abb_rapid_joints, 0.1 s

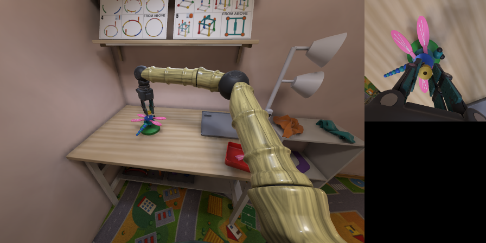R joints 112 22 74 74 -68 -89 -148, 876 -49 151, -1 0 -100, 28 -96 0, 28. Torso joints 403. Base. Head -19 33. Camera 135 -29 531, 79 -27 -55, -32 -95 0
MoveAbsJ [111.5,22.2,73.7,73.8,-68.3,-88.8,-147.7], vmax, fine, tool0;
g_MoveTo 27.9;
Set_torso [402.9];
Set_base [0.0,0.0,0.0];
Set_head [-18.9,33.2];

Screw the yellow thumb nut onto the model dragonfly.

MoveAbsJ [111.1,21.3,73.4,73.1,-68.4,-88.1,-147.5], vmax, fine, tool0;
g_MoveTo 0.0;
Set_head [-18.8,33.2];
